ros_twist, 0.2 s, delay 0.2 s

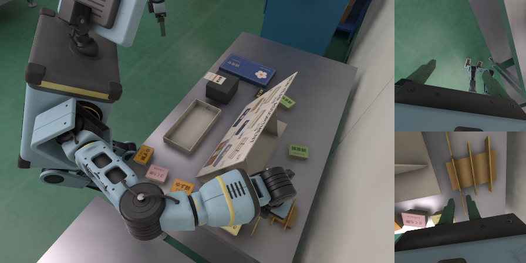R 557 -542 922, 7 5 -100, 70 -71 1, 28. L 404 343 1048, 0 1 -100, -1 -100 -1, 110. Base. Camera 300 -752 1677, 15 58 -80, 97 -25 0

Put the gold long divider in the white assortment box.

right_twist: {linear: {x: -0.002, y: -0.013, z: -0.082}, angular: {x: 0.00, y: 0.00, z: 0.00}}
right_gripper: {position: 0.028}
left_twist: {linear: {x: 0.000, y: 0.000, z: 0.000}, angular: {x: 0.00, y: 0.00, z: 0.00}}
left_gripper: {position: 0.110}
cmd_vel: {linear: {x: 0.000, y: 0.000}, angular: {z: 0.00}}
